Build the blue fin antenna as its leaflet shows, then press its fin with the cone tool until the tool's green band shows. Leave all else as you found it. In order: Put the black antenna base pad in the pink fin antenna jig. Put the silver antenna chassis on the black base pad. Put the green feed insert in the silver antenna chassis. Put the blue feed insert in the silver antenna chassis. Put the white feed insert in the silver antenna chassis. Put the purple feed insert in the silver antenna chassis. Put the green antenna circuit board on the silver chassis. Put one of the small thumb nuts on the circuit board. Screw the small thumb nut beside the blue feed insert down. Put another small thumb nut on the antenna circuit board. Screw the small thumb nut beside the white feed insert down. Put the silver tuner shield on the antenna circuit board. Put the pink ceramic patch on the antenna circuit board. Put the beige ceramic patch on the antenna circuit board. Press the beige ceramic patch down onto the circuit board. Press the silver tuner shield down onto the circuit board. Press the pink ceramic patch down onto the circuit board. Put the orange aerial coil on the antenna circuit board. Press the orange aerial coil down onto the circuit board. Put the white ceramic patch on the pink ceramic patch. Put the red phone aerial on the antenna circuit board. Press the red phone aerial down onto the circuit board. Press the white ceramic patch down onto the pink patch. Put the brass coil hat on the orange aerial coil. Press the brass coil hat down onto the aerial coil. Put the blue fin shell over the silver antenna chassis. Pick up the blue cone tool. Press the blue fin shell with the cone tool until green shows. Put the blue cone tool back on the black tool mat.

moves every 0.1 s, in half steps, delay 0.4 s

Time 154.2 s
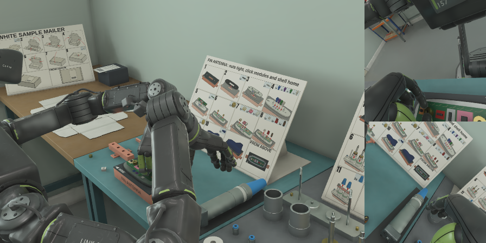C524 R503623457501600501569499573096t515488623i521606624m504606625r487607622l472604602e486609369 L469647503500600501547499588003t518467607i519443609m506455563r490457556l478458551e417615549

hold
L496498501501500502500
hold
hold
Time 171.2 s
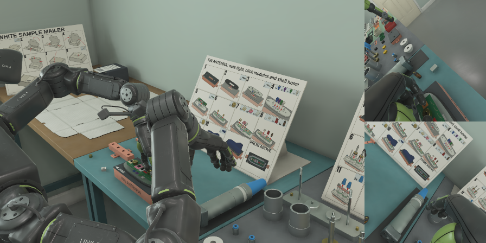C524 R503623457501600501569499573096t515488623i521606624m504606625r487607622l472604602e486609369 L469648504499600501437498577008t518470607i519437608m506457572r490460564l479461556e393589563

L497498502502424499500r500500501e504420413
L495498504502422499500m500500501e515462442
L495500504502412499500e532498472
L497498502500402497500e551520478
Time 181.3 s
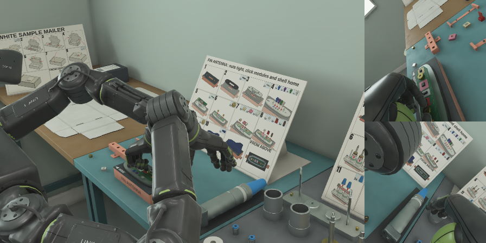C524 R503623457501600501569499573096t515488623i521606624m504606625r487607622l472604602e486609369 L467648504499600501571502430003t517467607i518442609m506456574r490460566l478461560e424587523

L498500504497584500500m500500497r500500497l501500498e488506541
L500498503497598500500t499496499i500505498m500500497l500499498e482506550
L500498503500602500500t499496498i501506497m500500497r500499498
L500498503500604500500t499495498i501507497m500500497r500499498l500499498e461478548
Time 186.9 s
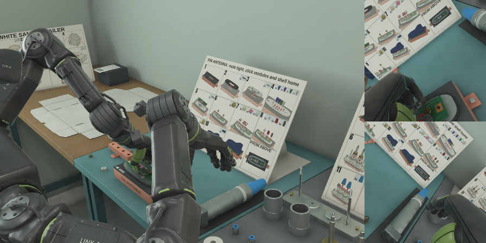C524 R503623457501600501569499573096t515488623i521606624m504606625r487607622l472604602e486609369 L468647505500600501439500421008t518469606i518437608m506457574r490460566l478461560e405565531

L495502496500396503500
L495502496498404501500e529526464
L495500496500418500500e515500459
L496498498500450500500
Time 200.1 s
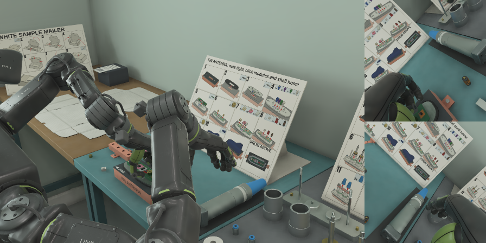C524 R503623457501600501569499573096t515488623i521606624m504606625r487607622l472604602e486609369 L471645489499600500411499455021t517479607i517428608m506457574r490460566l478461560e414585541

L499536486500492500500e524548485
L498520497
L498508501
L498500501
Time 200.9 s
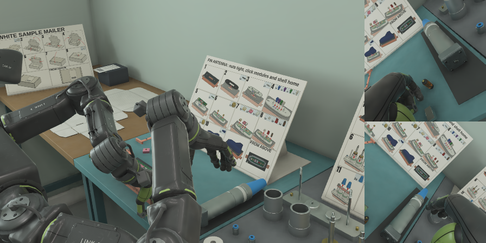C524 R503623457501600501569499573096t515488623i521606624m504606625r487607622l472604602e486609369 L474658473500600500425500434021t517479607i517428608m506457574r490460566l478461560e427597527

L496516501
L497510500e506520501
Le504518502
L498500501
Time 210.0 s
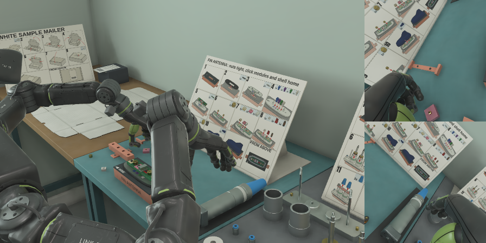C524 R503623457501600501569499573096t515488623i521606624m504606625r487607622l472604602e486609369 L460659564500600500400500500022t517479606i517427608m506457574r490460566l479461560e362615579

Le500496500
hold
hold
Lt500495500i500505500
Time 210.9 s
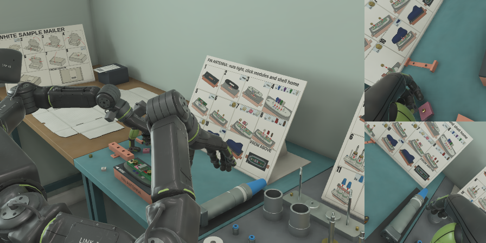C524 R503623457501600501569499573096t515488623i521606624m504606625r487607622l472604602e486609369 L459662563500600500400500500019t517477606i517430608m506457574r490460566l479461560e361616579

Lt501497500i501505500
Lt501496500i501505500
Lt500496500i500503500
Lt500499499i500502499
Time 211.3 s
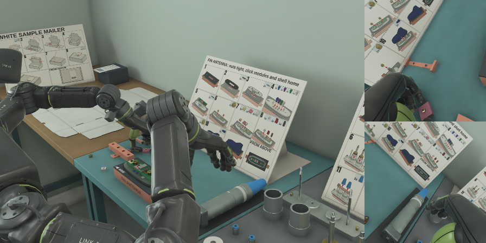C524 R503623457501600501569499573096t515488623i521606624m504606625r487607622l472604602e486609369 L459662563500600500400500500012t517473606i517436608m506457574r490460566l479461560e361616579

L497498500t500497498i501504497m500500497r500500498l500500498
Lt500496497i501505496r500500497
Lt500496498i501505497m500500497l501500497
L500492500t500495498i501507497m500500497r500500497
L500484500m500500497r500500497l501500498
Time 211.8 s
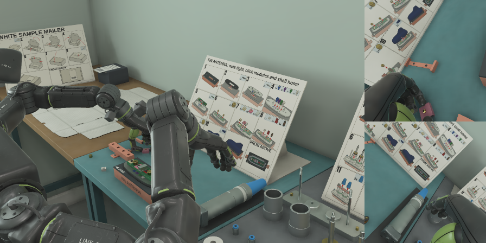C524 R503623457501600501569499573096t515488623i521606624m504606625r487607622l472604602e486609369 L459662563500600500400500500009t518471607i518438608m506457574r490460566l479461559e361616579

L497478500m500500497l500500498
L497478500m500500497r500500497l500500498
hold
Lm500500497r500500497l500500498
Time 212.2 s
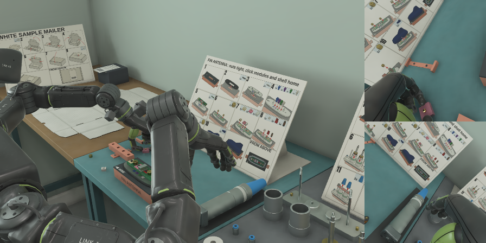C524 R503623457501600501569499573096t515488623i521606624m504606625r487607622l472604602e486609369 L459660563500600500400500500008t518470607i518438608m506457569r490460562l480461556e361615579

L499498498
Lm500500497r499499498l500499498
L498496497
L498492484500496500500
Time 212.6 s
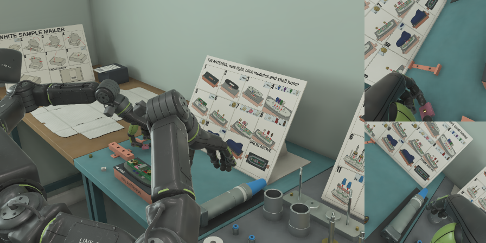C524 R503623457501600501569499573096t515488623i521606624m504606625r487607622l472604602e486609369 L459658563500600500400500500008t518470607i518438608m506456565r491460558l479460553e361614579

L497484465500490500500m500499499r500499499l500499499
L499476444500482500500
L498468430500476500500e525468494
L498460420500468500500m500499500r500498499l500499499
L498458412498462501500
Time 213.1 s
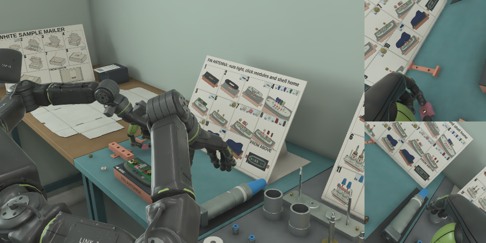C524 R503623457501600501569499573096t515488623i521606624m504606625r487607622l472604602e486609369 L459656560500600500400500497008t518470607i518438608m506456563r490459557l479459552e362613579

L500458408497460500500
L498460410497460500500
L497466411498462501500
L498472415500466500500
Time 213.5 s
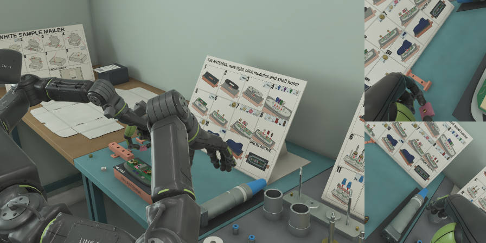C524 R503623457501600501569499573096t515488623i521606624m504606625r487607622l472604602e486609369 L459649543500600500403500474009t518470607i518438608m506455563r490457556l478458551e370606577

L500488428500474500500e565460457
L497504445498482501500e551476465
L496518468498490501500
L498524487500494500500
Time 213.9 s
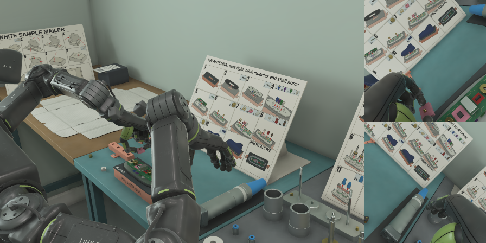C524 R503623457501600501569499573096t515488623i521606624m504606625r487607622l472604602e486609369 L460642524501600499414500449009t518470607i518438608m506455563r490457556l478458551e387597569

L498518497
hold
hold
hold
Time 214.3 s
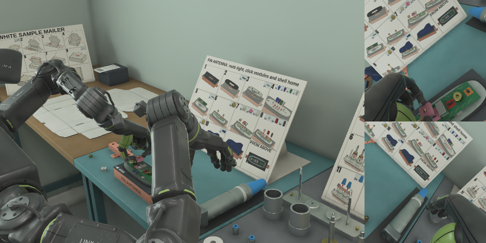C524 R503623457501600501569499573096t515488623i521606624m504606625r487607622l472604602e486609369 L460645516501600499419500441009t518470607i518438608m506455563r490457556l478458551e395594564

L497500502496502498500
L496502501495502496500
L496502501
L498504501499500498500
L498504501
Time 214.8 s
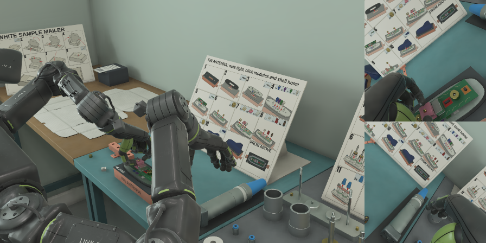C524 R503623457501600501569499573096t515488623i521606624m504606625r487607622l472604602e486609369 L460646516501600499420500441009t518470607i518438608m506455563r490457556l478458551e395595565

L497504502
L498502504
L498502504
L498502501
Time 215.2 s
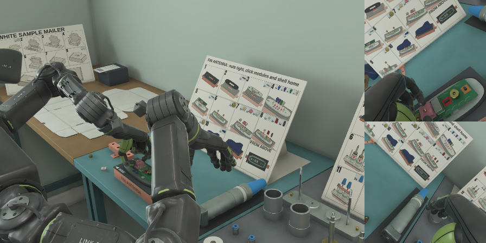C524 R503623457501600501569499573096t515488623i521606624m504606625r487607622l472604602e486609369 L459647516502600497419500441009t518470607i518438608m506455563r490457556l478458551e394596565

L497502500
L497502500
L497502500
hold
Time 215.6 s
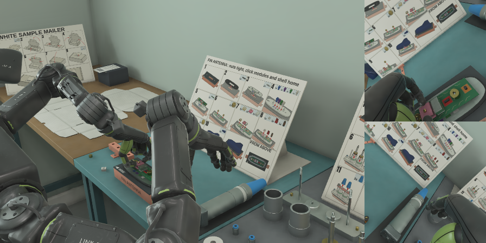C524 R503623457501600501569499573096t515488623i521606624m504606625r487607622l472604602e486609369 L459648516502600497419500441009t518470607i518438608m506455563r490457556l478458551e394597566

hold
L496502498
L496502498500496500500
L499500498500492500500
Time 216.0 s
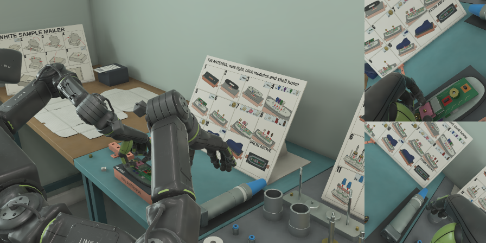C524 R503623457501600501569499573096t515488623i521606624m504606625r487607622l472604602e486609369 L459648516502600497419500441009t518470607i518438608m506455563r490457556l478458551e394597566

L499500498500490500500
L500500500499502498500
L498500501499514498500
L496500501500506500500
L497502500500492500500
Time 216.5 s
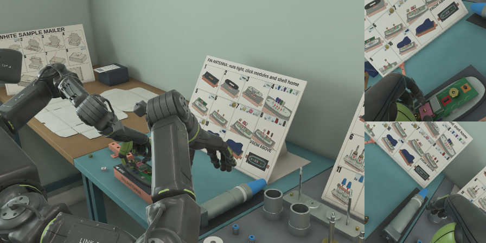C524 R503623457501600501569499573096t515488623i521606624m504606625r487607622l472604602e486609369 L459648516502600497422500438009t517470607i518438608m506455563r490457556l478458551e395597565

hold
L499502498500502500500
hold
hold
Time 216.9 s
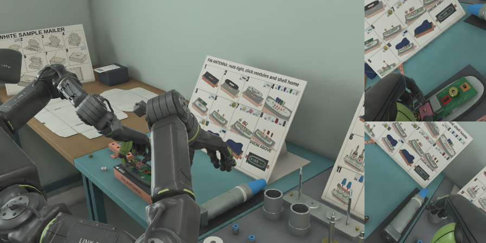C524 R503623457501600501569499573096t515488623i521606624m504606625r487607622l472604602e486609369 L459648516503600497420500440009t518470607i518438608m506455563r490457556l478458551e395597565

hold
Lt500497498i501506498
Lt500499499i500502499
Lt500501500i500499500
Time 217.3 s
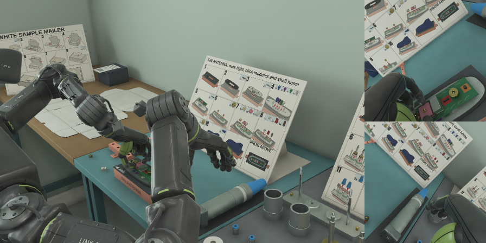C524 R503623457501600501569499573096t515488623i521606624m504606625r487607622l472604602e486609369 L459648516503600497420500440009t518470607i518438608m506455563r490457556l478458551e394597566

Lt500504500i500497500
Lt500506502i500495500
L498500501t499509501i499492499m500501505r500502504l500502503
Lt499504499i499494499m500500506r500501504
Lm500500506r500502507l501502506
L497494502m500500506l501501503
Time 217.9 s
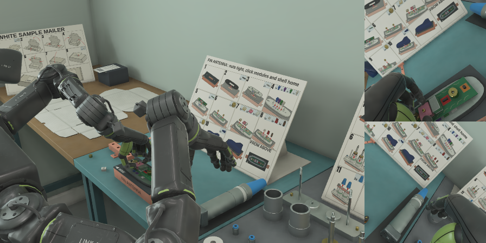C524 R503623457501600501569499573096t515488623i521606624m504606625r487607622l472604602e486609369 L459649516502600497420500440012t517472607i518435608m506455563r490457556l478458551e395598565

L497478502500502500500t500499500i500501500m500501505r500500504
L498462507500508500500m500501504r500500502l500500502
L502460523500516500500r500500502
L505468544500526500500e449500525
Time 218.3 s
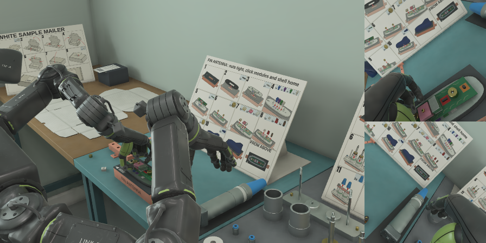C524 R503623457501600501569499573096t515488623i521606624m504606625r487607622l472604602e486609369 L459649516502600497420500440021t517478606i517429607m506455569r490459561l478460555e394598566

L508482566500540500500r500500502l500500502e431520538
L510496582502554499500e423538541
L513506589503562500500
L514510591503566500500
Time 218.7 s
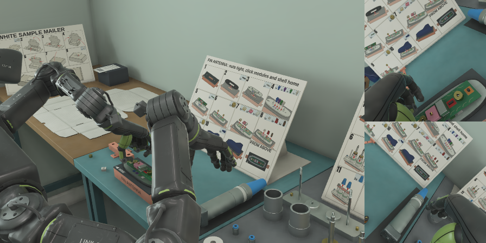C524 R503623457501600501569499573096t515488623i521606624m504606625r487607622l472604602e486609369 L460642519502600497415500447019t517477606i517430607m506456574r490459565l478460558e388596569

L515512588502568499500
L515514585502570499500r500501500
L514516584503570498500
L515518585503568498500
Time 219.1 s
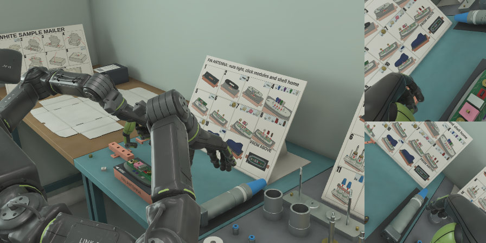C524 R503623457501600501569499573096t515488623i521606624m504606625r487607622l472604602e486609369 L462642536499600497401499485019t517477606i517430607m506456574r490459566l478461559e374605576

L515522585503568498500
L517528584503566498500
L515536571502554499500
L510542555502542499500
